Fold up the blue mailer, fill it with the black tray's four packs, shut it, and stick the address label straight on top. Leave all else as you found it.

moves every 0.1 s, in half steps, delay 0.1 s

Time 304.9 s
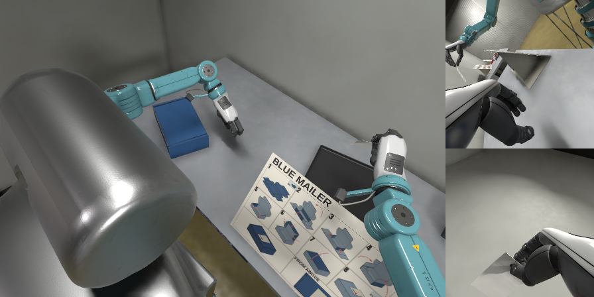C552 R591622351531558575522419554000t516541623i522550625m505553624e572619229 L507676412523597503444511582030t515476624i521431626m504430625e426629395

B488569474
B488570473
B488571473
B488572473
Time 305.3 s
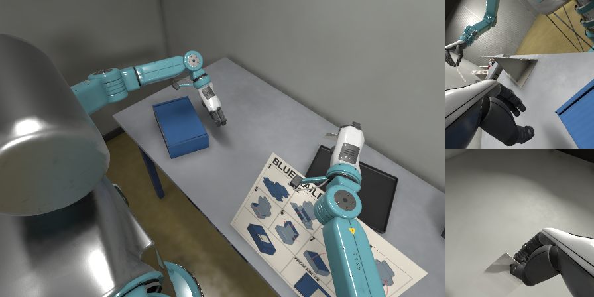C552 R571622357537558573527419552000t516541623i522550625m505553624e543619237 L493676424524597501451511587030t515476624i521431626m504430625e411629414

B488572473
B488570473
B488569474
B488568474
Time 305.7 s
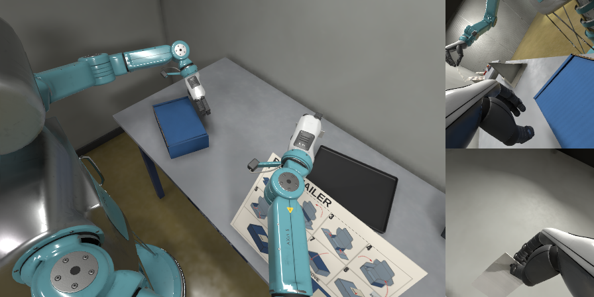C552 R552622365543558569531419549000t516541623i522550625m505553624e514619247 L479677439524597499459511590030t515476624i521431626m504430625e397629435

B489566475
Rt504518493m500492496 B489563476
B489560477
B490557478
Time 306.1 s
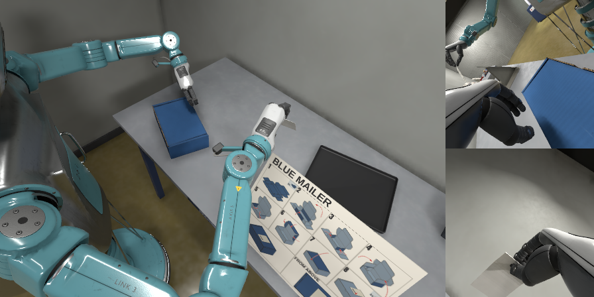C552 R535622373548558566535419547000t516541623i522550625m504553624e487619259 L468677453523597497466511593030t515476624i521431626m504430625e385629455

B491554480
B491549481
B492545483
B493540485
